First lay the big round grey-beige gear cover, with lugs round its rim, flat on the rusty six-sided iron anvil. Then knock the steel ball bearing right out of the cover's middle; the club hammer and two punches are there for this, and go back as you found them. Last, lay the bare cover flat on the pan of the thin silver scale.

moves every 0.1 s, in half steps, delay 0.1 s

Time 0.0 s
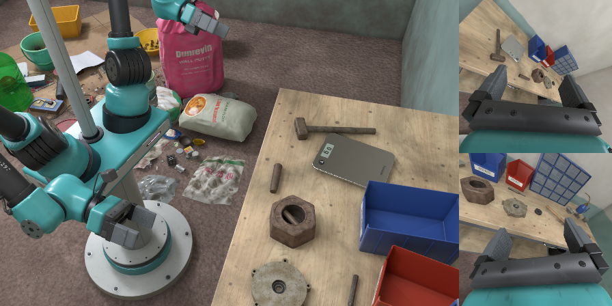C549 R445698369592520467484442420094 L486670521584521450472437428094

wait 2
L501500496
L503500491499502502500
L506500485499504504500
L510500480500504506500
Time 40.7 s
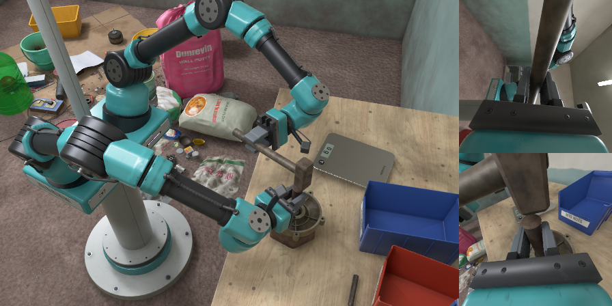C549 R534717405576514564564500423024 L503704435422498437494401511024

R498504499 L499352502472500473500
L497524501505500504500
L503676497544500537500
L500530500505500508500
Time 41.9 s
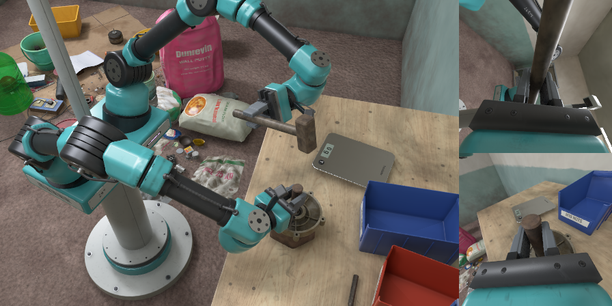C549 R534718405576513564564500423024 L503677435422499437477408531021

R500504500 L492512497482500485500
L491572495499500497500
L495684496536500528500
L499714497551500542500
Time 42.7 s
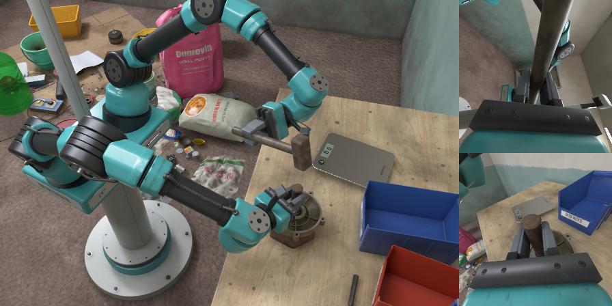C549 R534718405576514564564500423024 L502687434422499437473410535021

L503648499537500533500
L497422501478500485500
L497334501466498470500
L497494501504498501500
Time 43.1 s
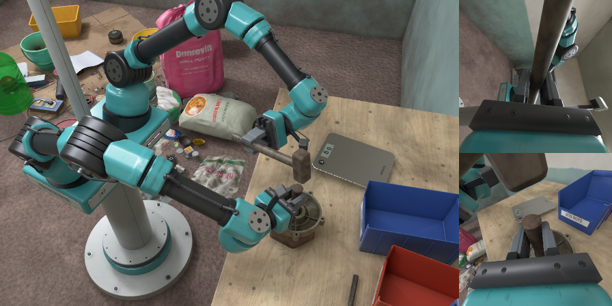C549 R534718406576514564564500423024 L502693434422499437477408530021

R503504499 L503680499547500539500
L501572498518502515500
L500342500456500463500
R498504499 L499380502476500478500
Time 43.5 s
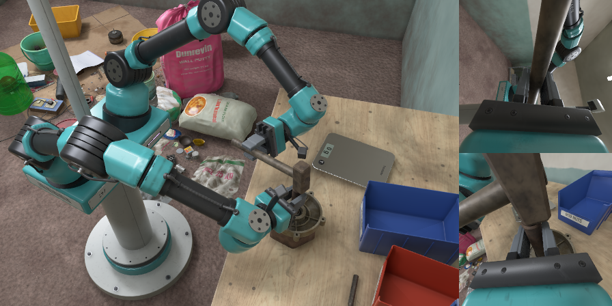C549 R534718405576514564564500423024 L502701434422499437482405524022

L499590502528500521500
L503676497546500538500
R500504500 L499476502491500495500
L499328502461498466500
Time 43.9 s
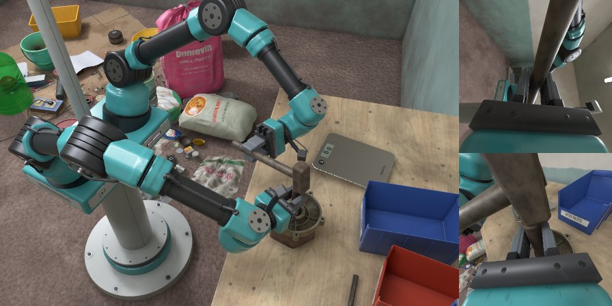C549 R534718405576514564564499423024 L502707434422499437485403520022

L497448501494498493500
L501670498546500536500
L503620499529500526500
L499376502465500474500
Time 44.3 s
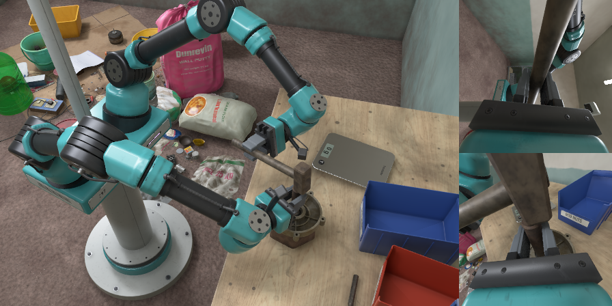C549 R534718405576514564564500423024 L502709434423499437487402517024

R498504499 L497352501473500475500
L497544501507500505500
L503682499544500537500
L503532499504500508500
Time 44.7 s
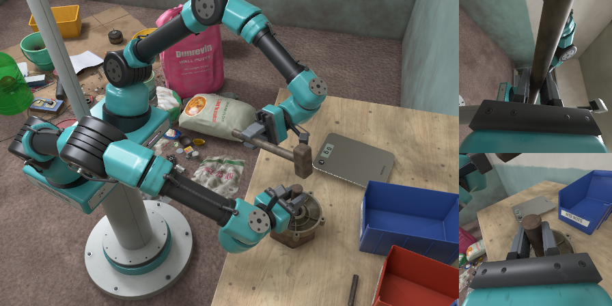C549 R534718405576514564564500423024 L502703434423500437486402517021

R497504501500500500500 L500328500453500461500
L497412501482500485500
L497640501539500532500
L503654499539500534500
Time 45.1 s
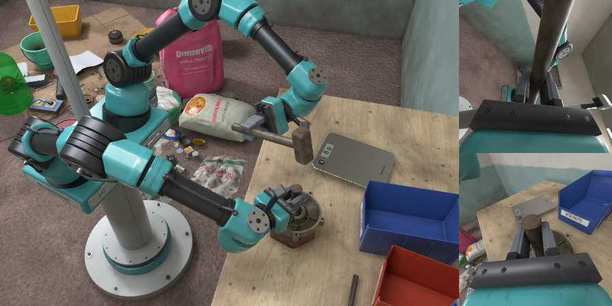C549 R534718405576514563564500423024 L502695434422500437478406526021

R500504500 L499426502478500483500
L499336502467500469500
L499496502495500496500
L501682496542500537500
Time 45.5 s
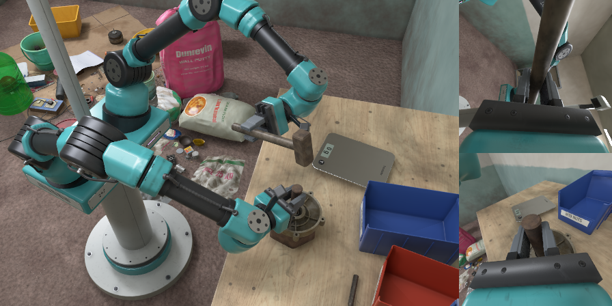C549 R534718405576514563564500423024 L502687435422501437474409531021

L501580498516500519500
L499344502454500462500
L499380502473500475500
R499504502 L498590499523500517500
